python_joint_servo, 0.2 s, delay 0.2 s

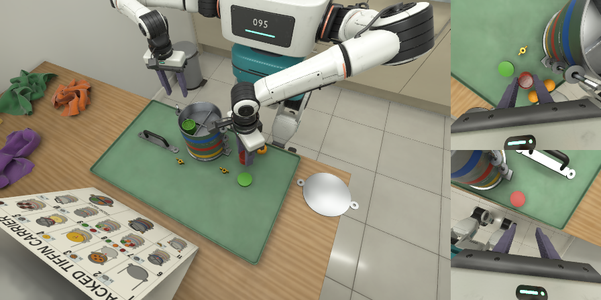R joints 105 64 -93 130 -78 94 -129, 339 -247 82, 0 0 -100, 26 -97 0, 55. L joints 121 20 -126 96 -60 66 24, 463 101 51, 0 0 -100, -59 -81 0, 40. Torso joints 304. Base. Camera 782 253 679, -42 -30 -85, -47 88 -7
right.servo_j([1.834, 1.122, -1.630, 2.262, -1.365, 1.633, -2.260])
right.gripper.move(0.055)
left.servo_j([2.120, 0.348, -2.203, 1.675, -1.054, 1.155, 0.415])
left.gripper.move(0.040)
torso.move(0.304)
base.move(0.000, 0.000, 0.000)

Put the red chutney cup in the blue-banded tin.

right.servo_j([1.835, 1.123, -1.630, 2.263, -1.364, 1.634, -2.260])
left.servo_j([2.274, 0.351, -2.077, 1.560, -0.906, 1.406, 0.342])
left.gripper.move(0.037)
